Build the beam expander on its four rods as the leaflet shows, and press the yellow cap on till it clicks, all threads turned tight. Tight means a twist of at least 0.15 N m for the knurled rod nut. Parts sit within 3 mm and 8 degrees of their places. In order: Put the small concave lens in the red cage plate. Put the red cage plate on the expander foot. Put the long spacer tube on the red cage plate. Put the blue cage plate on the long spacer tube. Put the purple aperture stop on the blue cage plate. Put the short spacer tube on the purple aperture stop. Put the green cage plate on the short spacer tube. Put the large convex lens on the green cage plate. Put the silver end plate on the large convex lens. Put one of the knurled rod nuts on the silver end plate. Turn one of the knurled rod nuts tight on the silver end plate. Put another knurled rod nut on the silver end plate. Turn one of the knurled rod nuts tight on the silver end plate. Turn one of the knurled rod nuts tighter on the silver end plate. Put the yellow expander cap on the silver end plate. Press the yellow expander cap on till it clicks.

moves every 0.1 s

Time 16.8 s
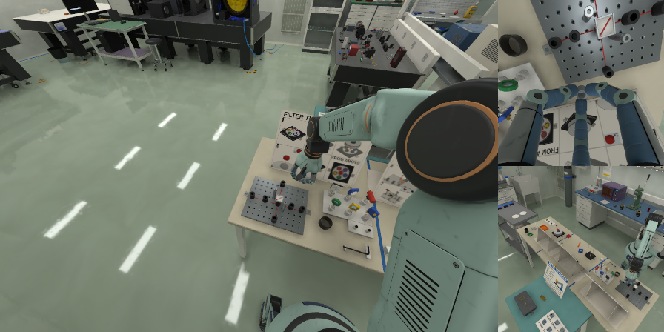C551 R556640344500600500461500592013t500486646i514508646m488507646e554524275

R545500461499514500500
R545500461499514500500
R545500460499514499500
R545500461499513499500
R545500460499514499500
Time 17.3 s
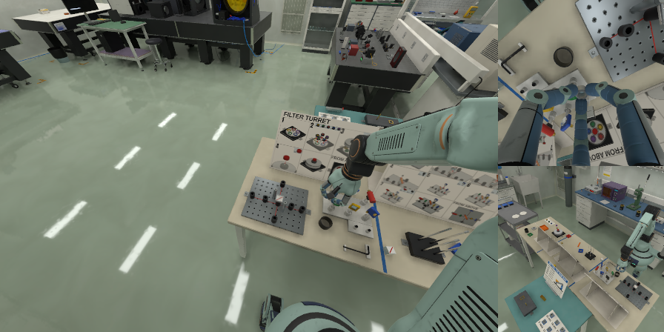C551 R580640322500600500486500599013t500486646i514508646m488507646e563516262

R546500460500514499500
R546500460500513499500
R545500461499513500500
R545500461499514500500
R545500461499514499500
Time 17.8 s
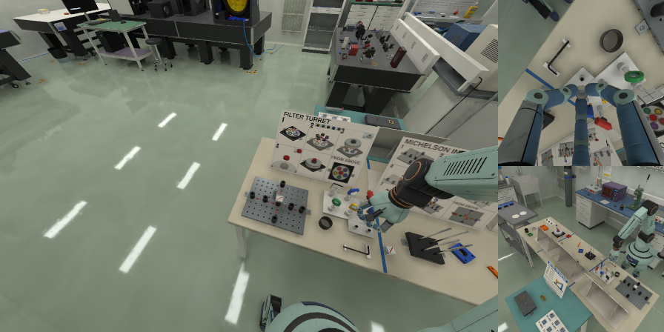C551 R604640301499600500512500599013t500486646i514508646m488507646e570513252

R545500461499513499500
R546500461499513499500
R546500461499514499500
R545501461499514499500
R545505461499513499500
